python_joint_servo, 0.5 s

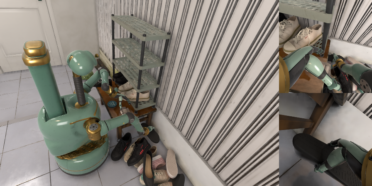R joints 93 -7 -7 70 -26 32 35, 527 -113 105, 19 21 -96, 97 11 21, 68, tips 12 4 106, 19 85 104, 4 84 105. L joints 118 26 97 132 77 81 -17, 335 -35 420, 16 -74 -66, -83 -46 32, 81, tips 13 18 99, 18 -97 100, 4 -98 101. Torso joints 14. Camera -4 -727 1150, 42 66 -62, 88 -47 9
right.servo_j([1.615, -0.125, -0.127, 1.230, -0.445, 0.555, 0.612])
right.gripper.move(0.068)
right.move_thumb(0.012, 0.004, 0.106)
right.move_index(0.019, 0.085, 0.104)
right.move_middle(0.004, 0.084, 0.105)
left.servo_j([2.062, 0.449, 1.701, 2.296, 1.352, 1.422, -0.295])
left.gripper.move(0.081)
left.move_thumb(0.013, 0.018, 0.099)
left.move_index(0.018, -0.097, 0.100)
left.move_middle(0.004, -0.098, 0.101)
torso.move(0.014)

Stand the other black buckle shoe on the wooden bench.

right.servo_j([1.937, -0.152, -0.221, 1.563, -0.489, 0.567, 0.585])
right.gripper.move(0.053)
right.move_thumb(0.015, 0.041, 0.102)
right.move_index(0.017, 0.060, 0.107)
right.move_middle(0.004, 0.062, 0.103)
left.servo_j([2.060, 0.449, 1.699, 2.299, 1.348, 1.422, -0.292])
left.move_thumb(0.012, 0.019, 0.099)
torso.move(0.015)
